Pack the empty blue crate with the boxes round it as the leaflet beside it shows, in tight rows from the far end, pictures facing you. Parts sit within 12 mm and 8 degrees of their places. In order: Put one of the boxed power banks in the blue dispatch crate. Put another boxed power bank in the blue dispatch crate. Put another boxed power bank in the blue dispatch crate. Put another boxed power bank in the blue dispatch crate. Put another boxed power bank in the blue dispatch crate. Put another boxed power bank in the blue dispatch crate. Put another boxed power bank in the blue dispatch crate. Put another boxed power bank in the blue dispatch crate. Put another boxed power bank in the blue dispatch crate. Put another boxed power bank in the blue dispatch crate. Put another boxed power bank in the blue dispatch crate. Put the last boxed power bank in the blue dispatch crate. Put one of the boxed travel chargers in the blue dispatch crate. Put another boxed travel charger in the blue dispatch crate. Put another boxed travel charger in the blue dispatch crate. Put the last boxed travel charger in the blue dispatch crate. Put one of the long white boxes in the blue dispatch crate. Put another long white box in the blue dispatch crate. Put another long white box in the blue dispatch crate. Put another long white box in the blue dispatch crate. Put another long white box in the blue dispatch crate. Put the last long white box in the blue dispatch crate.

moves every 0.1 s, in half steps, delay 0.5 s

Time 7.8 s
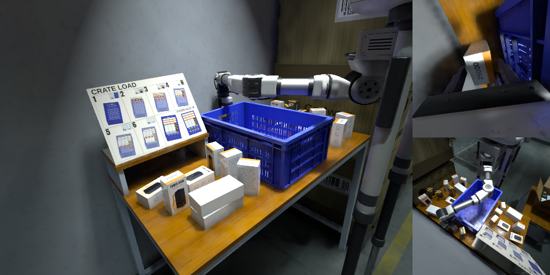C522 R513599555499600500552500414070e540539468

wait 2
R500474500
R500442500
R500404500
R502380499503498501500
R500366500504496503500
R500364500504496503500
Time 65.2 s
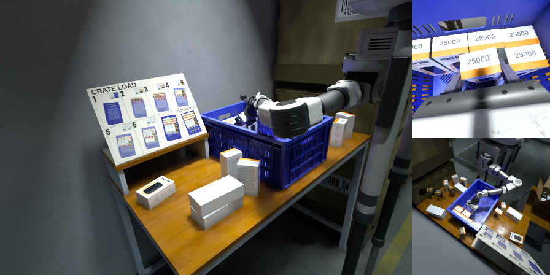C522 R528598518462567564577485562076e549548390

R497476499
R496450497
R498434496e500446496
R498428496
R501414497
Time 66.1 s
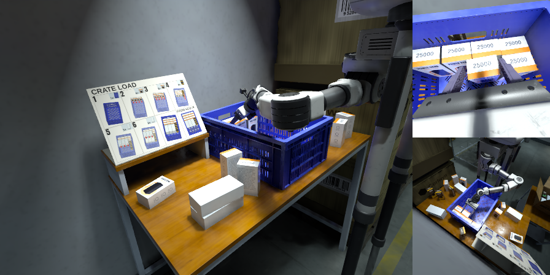C522 R527588517462567564577484562076e549542389

R628492482482480469500e488440542
R626510483469466453500e476424580
R618512489458456440500e470420612
R614510503453446439500e456454646
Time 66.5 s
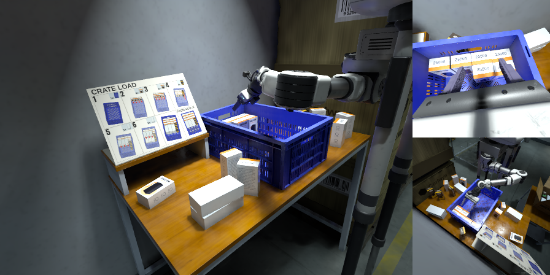C522 R534569516462567564577484562076e551528388

R612506517449444445500e453482668
R616506533450448456500e460506685
R618502547456456466500e484498684
R620500560475474481500e499512669
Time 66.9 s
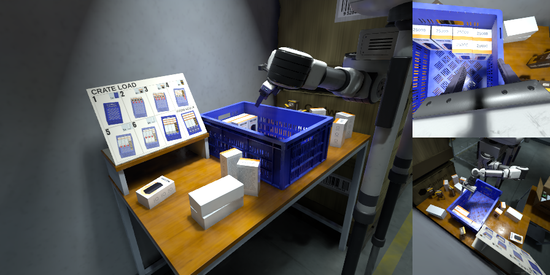C522 R559567513471584546559478577070e549515396

R619500565e514510650
R617502566499500498500e528502638
R616500569e545486632
R616500569e557484626
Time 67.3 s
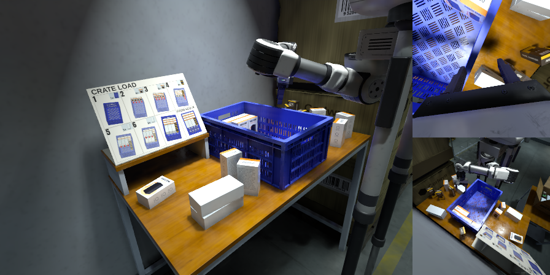C522 R582568517494600508519493598070e541510429

R616500569e562506626
R617502566e565526624
R614510565e573524613
R596538556e570522592
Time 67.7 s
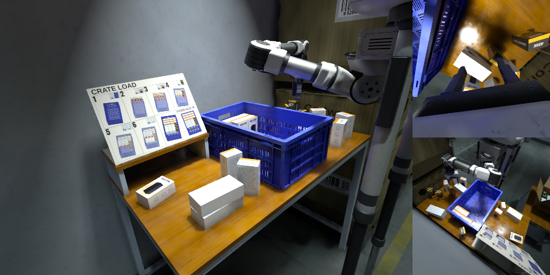C522 R604568529499600500512500599070e544510462

R575568545e553532569
R541584524
R513580509
R500552500
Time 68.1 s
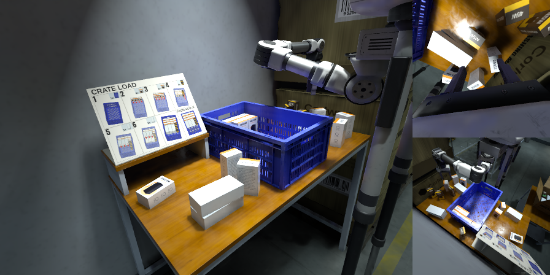C522 R631569544499600500512500599070e557511488

R497524499
hold
hold
hold
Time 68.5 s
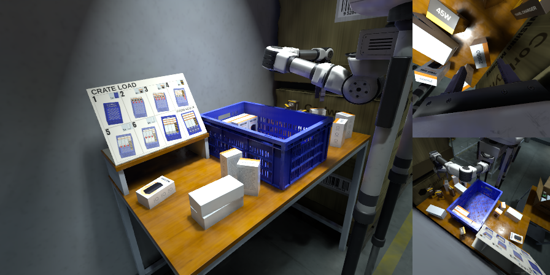C522 R645580552499600500512501599070e569517504

R500522500
R500546500500502500500
R500556500
R500550500500500500473
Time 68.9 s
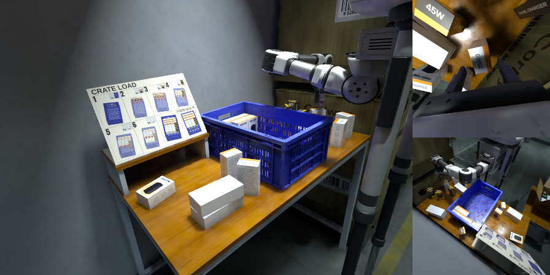C522 R645587552499600500512500599070e568520504

R500532500
R499516498
R500504500
hold
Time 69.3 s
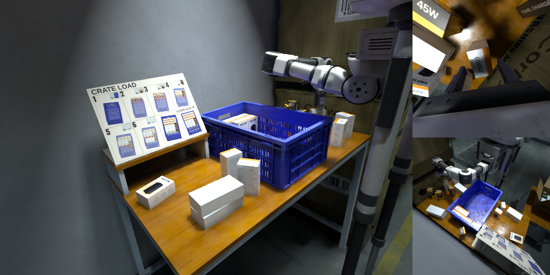C522 R644593552499600500513500599070e568522505

hold
hold
R500500500502500499494
hold
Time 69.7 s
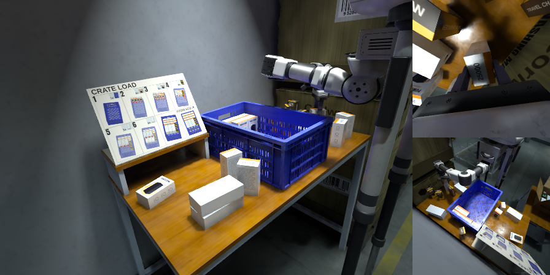C522 R644599552499600500512500599051e568525506

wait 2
R500476500
R496446497500504500500
R486412494500512500500
R477388489501522502500e483454471
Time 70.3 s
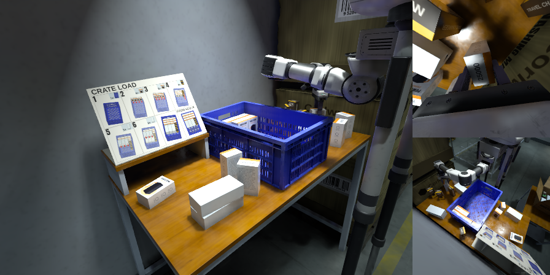C522 R644599552499600500512500599047e568525506

R471374488503528501500
R469370487501532502500
R466370486502536504500
R463370485502540504500
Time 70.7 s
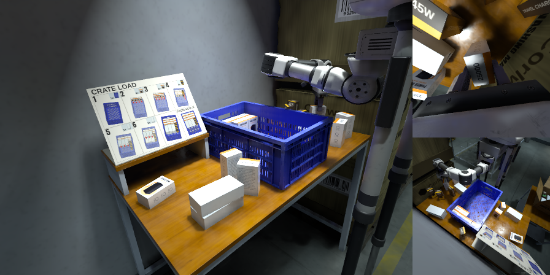C522 R644595552500600500513500599047e568523505

R451376478501540502500e481468458
R434386473501542502500
R415408465502544504500
R400428459502544504500
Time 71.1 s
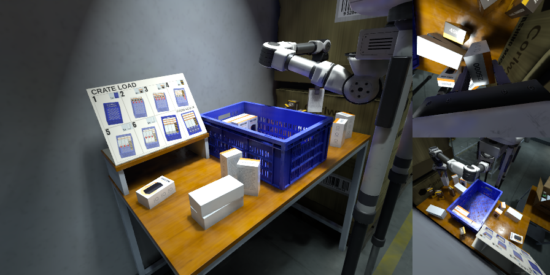C522 R638567549499600501534499594047e564513498

R386454453500546504500
R378474450500546504500e445510400
R376490446500548504500e451500381
R375496445500548504500e461492372
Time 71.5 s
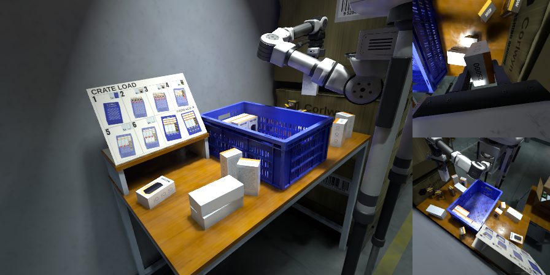C522 R626542544498600503561499579047e560505489

R376498446500548504500e470502380
R377498448500548504500e479502385
R377498448498550505500e491496386
R376498446498550505500e498498395
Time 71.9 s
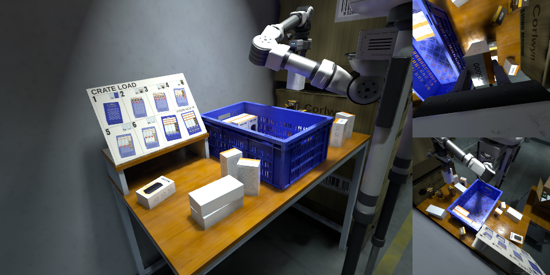C522 R603534534496600505583501556047e549507472

R376496446498548505500e503502404
R377498448500548504500e503512418
R377500448499548507500e508508424
R379508447499548507500e508514433
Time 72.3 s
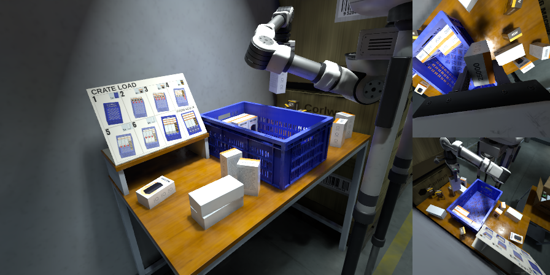C522 R577534523495600506597503524047e542507447

R382526450498546505500e509512439
R392552456498544505500e502532447
R415582465498544505500e496550457
R441606476498542505500e500544460
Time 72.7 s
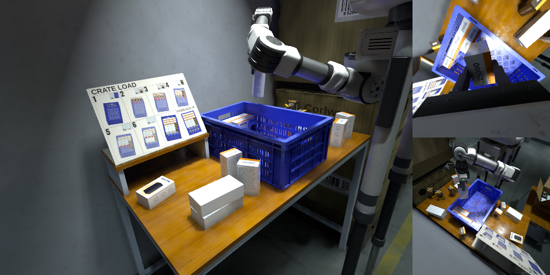C522 R551534512494600507599507489047e542508426

R467622488498540505500e499546467
R487628496498538505500e495558473
R498634501500536504500e493570481
R501630502500532504500
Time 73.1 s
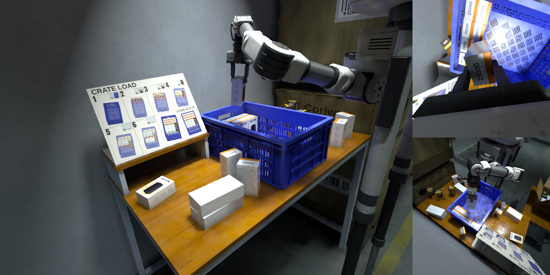C522 R527542502492599508590511458047e543512414

R503612501499526503500
R504588500499518503500
R502552499499510503500
R502522499
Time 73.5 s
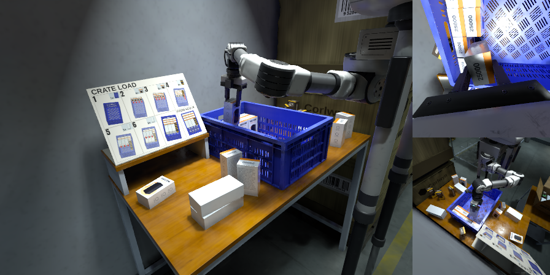C522 R521568499491599510574513434047e542523407

hold
hold
hold
hold
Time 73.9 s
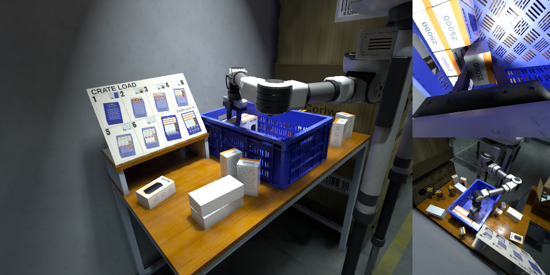C522 R521590500490599511562514423047e542535404

hold
R500496500
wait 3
R496506513
R494516528
R494522532
R495520525500500500510
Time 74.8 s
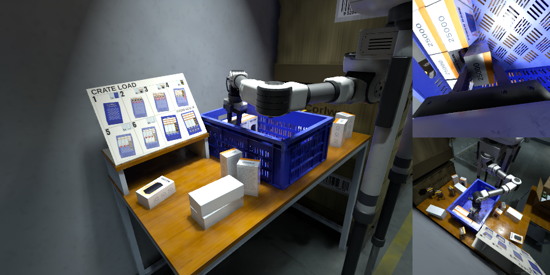C522 R521591500490599510562514422047e542536404

R497510513500500500505
hold
hold
hold
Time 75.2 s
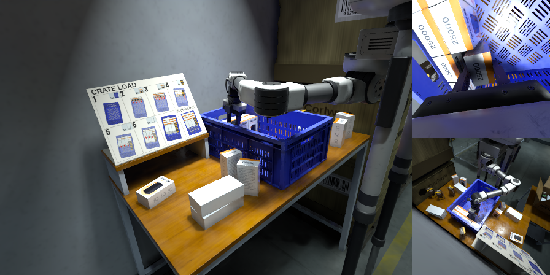C522 R520594503490599510562514422047e540537407

R500500500
hold
hold
hold
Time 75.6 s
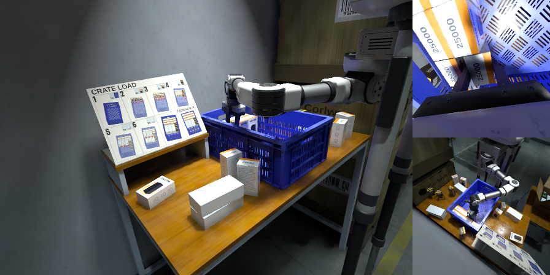C522 R519596506490599510561514422055e539538410

hold
R499502498
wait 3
R503476496
R505448493500498500500
R503428485503486496500
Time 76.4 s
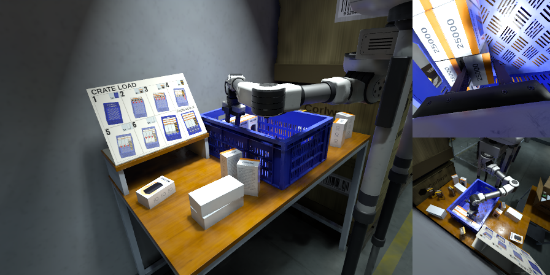C522 R519596506490599510561514422052e539538410

R502422477504468491518
R495418460505442484500
R491420446505420479500
R489434434506410477500
R487454426503408476500
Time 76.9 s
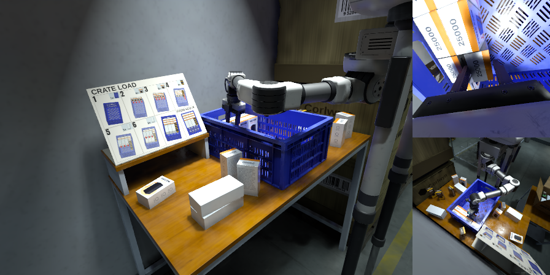C522 R520591505490599510562514423052e540536409

R486478420502408474500
R485492418500408473500
R486498420497408472500
R485500422494408474500e531496455
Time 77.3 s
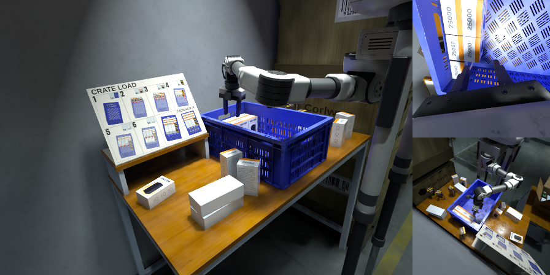C522 R519577499495599511583511445052e543529403

R485500422491408473500
R487502421490410471500
R487506421488410472500
R487514421485410472500
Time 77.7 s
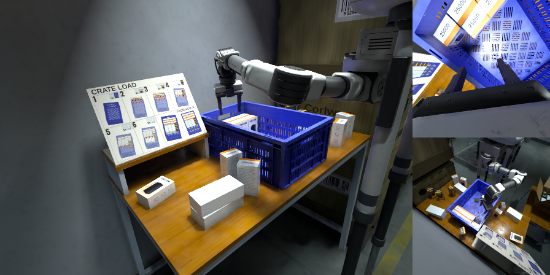C522 R516568481505599514598492516070e549526391

R485526422483410471500
R485536422481412472500
R484548421478412471500
R487558421477416472500
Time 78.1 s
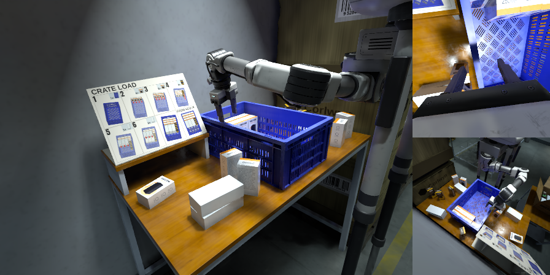C522 R513568465515598516565478573070e556524382

R494564440481432476500
R501560463485452483500
R505540484491474491500
R504520495
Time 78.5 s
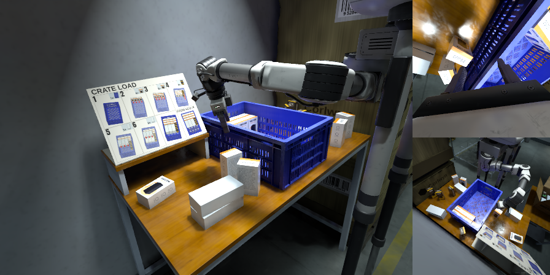C522 R510573448524595517502482598070e562522376

hold
hold
hold
hold
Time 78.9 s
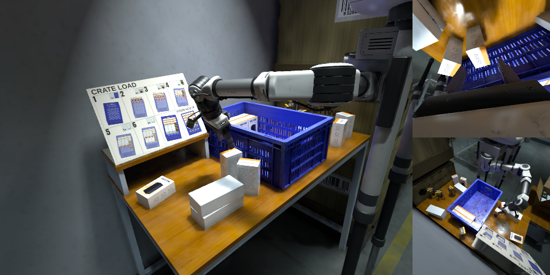C522 R509586435532593518453499588070e564524373

hold
hold
R499500503
hold
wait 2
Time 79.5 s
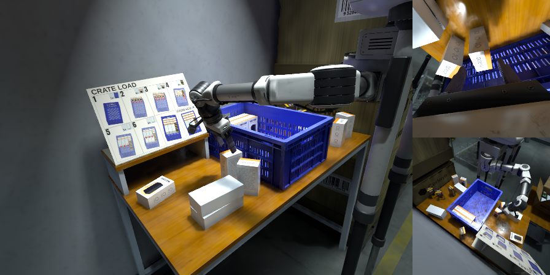C522 R509588435532593518449501586070e564524373

R507520505
R514542511
R518552513
R516546510500500500472
R512530505
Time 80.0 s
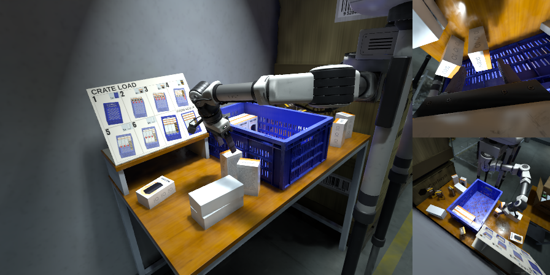C522 R509588435532593518450501586070e564524373

R505514502
R501504502
hold
hold
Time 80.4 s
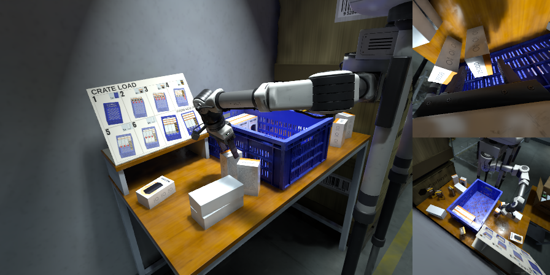C522 R512595437532593518450501586070e564527372

hold
R500500500500500500494
hold
hold
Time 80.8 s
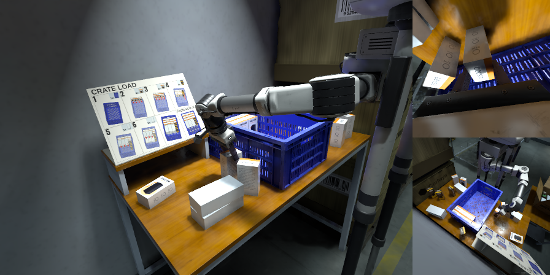C522 R513599438532593518450501586047e564529372

R500472500
R500442500
R498404501
R500378500
R500364500502504504500
R500364500504514507500e513448507
R497372499509542518500e511458508
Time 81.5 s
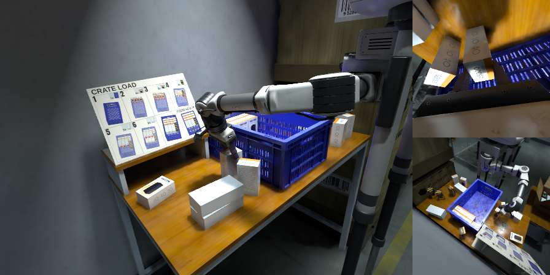C522 R513596438532593518450501586047e565528372

R496382500512570528500e508468507
R497394508511584535500
R500408522508588534500
R505434545505590531500
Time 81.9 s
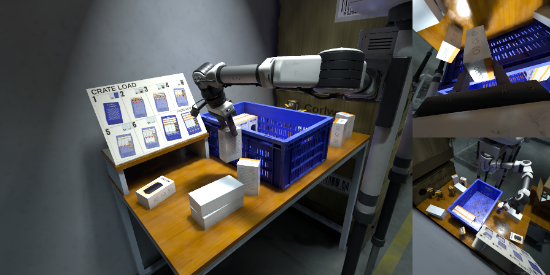C522 R513571438531593518451499587047e567517373

R506458564502590530500
R509480574498590528500
R511492578496590527500
R511498578492590524500
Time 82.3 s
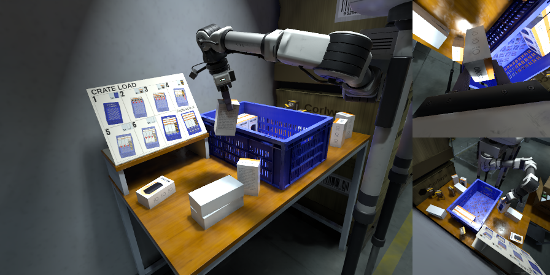C522 R512547439519597512500487599047e569510374

R511498578489590523500
R511500578486590521500
R511504578481590521500
R509518574479588520500
